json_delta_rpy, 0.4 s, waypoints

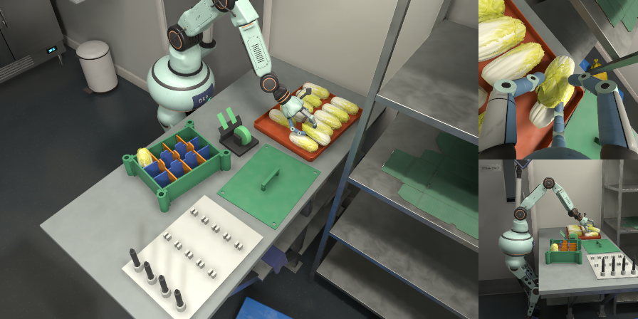R 637 25 96, 72 20 -66, 33 -94 7, 48, tips 0 -33 147, 23 14 145, -31 19 147. Base. Camera 1125 -1050 1152, -42 53 -74, 78 63 1

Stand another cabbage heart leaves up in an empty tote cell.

{"arm": {"position": {"x": 4.6, "y": 3.0, "z": 4.8}, "rotation": {"roll": -0.9, "pitch": 4.0, "yaw": 0.4}, "grip": 0.20, "thumb": {"thumb_x": 0.0, "thumb_y": 10.9, "thumb_z": -2.8}, "index": {"index_x": -6.1, "index_y": -4.1, "index_z": -2.0}, "middle": {"middle_x": 13.4, "middle_y": -11.1, "middle_z": -5.0}}, "base": {"forward": 0.0, "left": -0.1, "turn_left": 0.0}}
